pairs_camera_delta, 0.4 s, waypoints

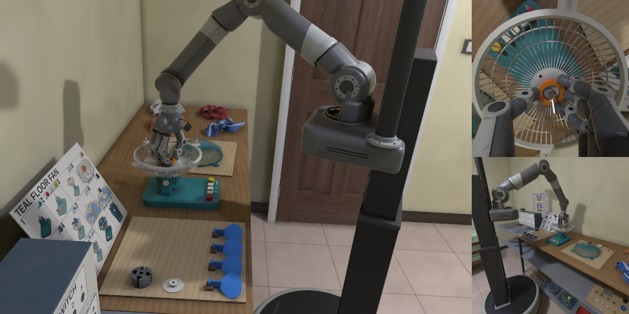R -248 -1 1501, -8 93 37, -64 23 -73, 43, tips 0 -32 175, 30 20 176, 0 35 179, -30 19 176. Base. Camera 805, 6 -91 -42

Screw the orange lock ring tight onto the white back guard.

position x=+0 y=+2 z=-1 rotation rx=-3.0 ry=+47.2 rz=+21.6 grip=-15 thumb thumb_x=+0 thumb_y=+23 thumb_z=-7 index index_x=+0 index_y=-7 index_z=-3 middle middle_x=+0 middle_y=-24 middle_z=-7 ring ring_x=+0 ring_y=-6 ring_z=-2 | base forward=+0 left=+0 turn_left=+0.0
